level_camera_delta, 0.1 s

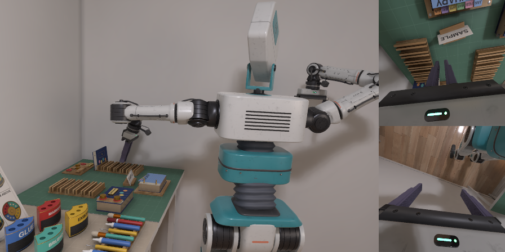R 601 185 1358, 0 100 0, -100 0 -7, 128. L -324 455 1424, -29 96 5, -16 1 -99, 16. Base. Camera 561, 1 17 98, 100 -6 0

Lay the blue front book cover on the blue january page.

R500500500 L477495526503501519500
